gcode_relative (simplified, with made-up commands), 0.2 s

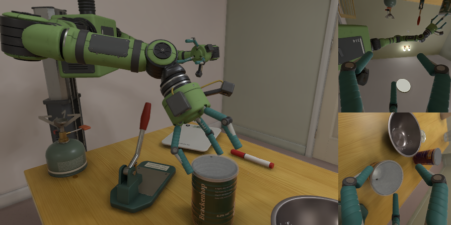R 509 -598 148, 48 -42 -77, 58 -50 64, 99. L 448 22 300, -57 -82 1, 71 -50 -50, 102. Camera 453 -995 362, -8 95 -30, 100 7 -2

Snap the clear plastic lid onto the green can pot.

T1 G91 G1 X0.0 Y0.0 Z0.0 A0.0 B0.0 C0.0 S96.0
